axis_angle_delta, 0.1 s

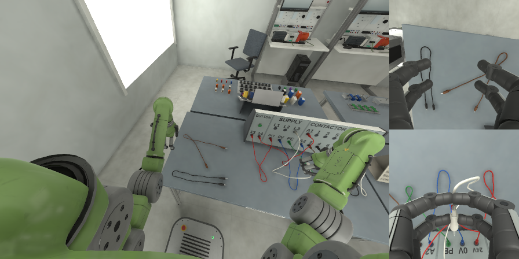R 483 -451 1054, 0 1 -100, 0 100 1, 0, tips 19 -7 129, 18 4 128, -18 11 131, -18 -12 132. L 483 249 1055, 0 0 -100, 99 12 0, 68, tips 18 42 144, 18 -42 144, -18 -42 144, -18 42 144. Base. Head 14 50. Camera 109 18 1663, 62 16 -77, 25 -97 0

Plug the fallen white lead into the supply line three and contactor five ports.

right position: -0.1 0.0 0.0; rotation: -0.02 -0.97 -0.23 0.1; thumb: 0.0 0.7 -0.5; index: 0.0 -0.9 -0.6; middle: 0.0 -1.8 -1.0; ring: 0.0 1.9 -1.1
left position: -0.1 0.0 0.0; rotation: 0.88 -0.48 0.00 0.1; gripper: 6.8; index: 0.0 0.0 0.0; middle: 0.0 0.0 0.0; ring: 0.0 0.0 0.0
base: 0.4 -0.8 0.1
